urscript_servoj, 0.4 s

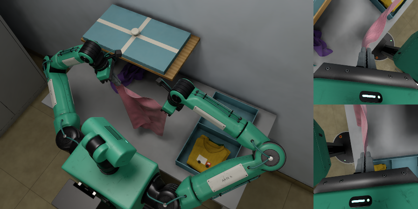R joints 120 39 -82 120 127 -79 -6, 389 -49 393, -2 37 -93, 100 3 -1, 2. L joints 99 51 -46 123 124 -106 -154, 380 195 437, 11 -34 -93, -87 -49 8, 2. Torso joints 585. Base. Camera -96 -393 1452, 39 32 -86, 52 -85 -8
servoj([2.0960, 0.6833, -1.4264, 2.0972, 2.2208, -1.3729, -0.0995]) # right
rq_move(251) # right
servoj([1.7363, 0.8952, -0.7998, 2.1444, 2.1564, -1.8563, -2.6962]) # left
rq_move(250) # left
set_torso([0.585])
set_base([0.000, 0.000, 0.0000])

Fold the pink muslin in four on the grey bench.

servoj([2.1646, 0.6296, -1.4272, 2.0319, 2.2597, -1.4964, -0.0693]) # right
rq_move(255) # right
servoj([1.6791, 0.9252, -0.7701, 2.1487, 2.1489, -1.8790, -2.9290]) # left
rq_move(255) # left
set_base([0.000, 0.000, -0.0002])
